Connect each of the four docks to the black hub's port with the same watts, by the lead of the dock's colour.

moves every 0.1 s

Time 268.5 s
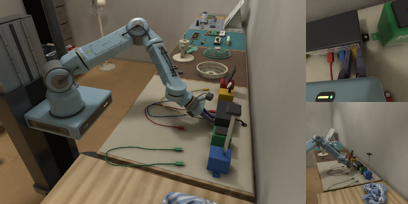C534 R561643424577558474468500405013e483567492

R504500499
R500499500
R499499500
hold
hold
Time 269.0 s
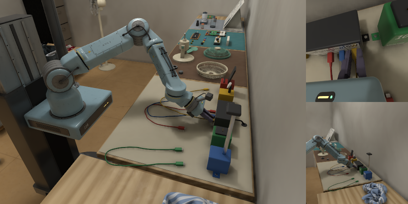C534 R561643424578557474468500405013e482568493

R499499500500500500510
R499499500500500500505
hold
hold
R497497501
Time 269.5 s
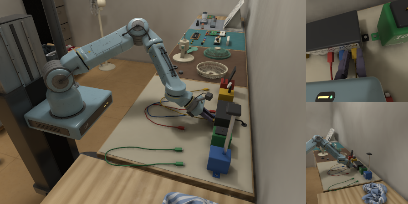C534 R561642424578557474468500405018e482567493

R492490503
R490485513500498500500
R492485529500495500500
R497490543500493500500
R502495551500492500500
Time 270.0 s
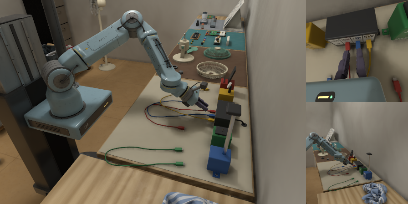C534 R557636438579557480476500403018e476560500

R505501554500491500500
R505502555500491500500
R505502554500491500500
R506501554500491500500
R506502555500490500500
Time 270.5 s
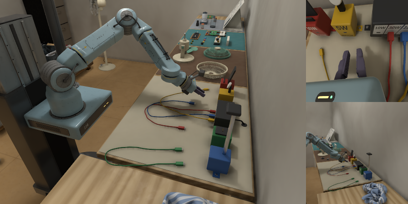C534 R560637468582557494493500400018e467560512

R505502553500491499500
R505501551500491499500
R504501549500492500500
R504501541500493500500
R503501530500494500500
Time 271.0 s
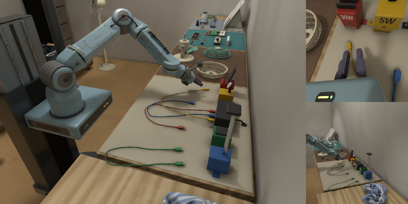C534 R562638494582557506508499400018e461562520

R502501517
R501500511500498500500
R500500506
hold
hold
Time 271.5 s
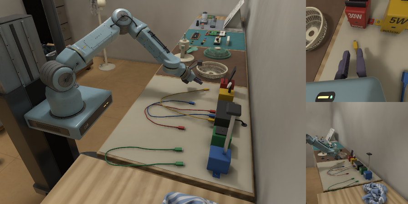C534 R563638498582557508510499401018e460562522

R505507501501499500506
R511513502
R516519503500498500500
R517520503500498500500
R515518502500498500500
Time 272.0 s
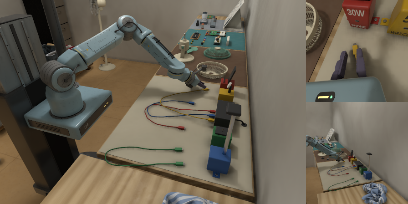C534 R570646499581557511513500401024e465570520

R511513501
R506507501
R503503500
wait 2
R500500500
hold
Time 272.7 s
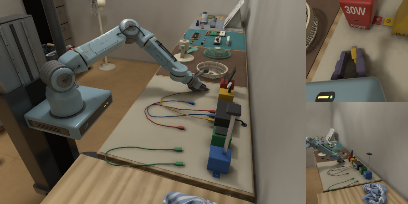C534 R572649499581557511514500401024e468574519

R500500500500500500476
hold
hold
hold
hold
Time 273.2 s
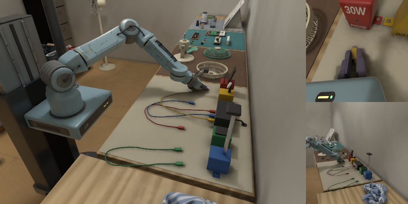C534 R572649499581557511514500401013e468574519

hold
R500499500
R500492498500502500500
R500482495500504500500
R498473489500509500500
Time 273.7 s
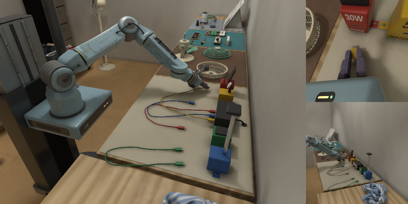C534 R572645498582557509511500401013e467571518

R496470482500515500500
R494476473500518500500
R492485465500519500500
R492496461500519500500
R492504462500518500500
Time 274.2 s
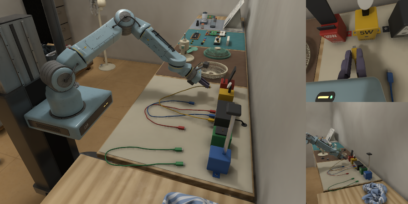C534 R569635481580557480476500403013e464562518

R498514472500512500500
R504520484499506500500
R509517493499503500500
R511509496
R508503497
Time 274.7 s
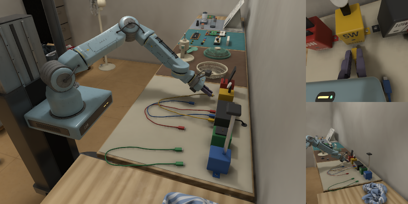C534 R572642473578557472467500406013e468570517

R504501499
R502500500
hold
hold
hold
R502500499500499500500
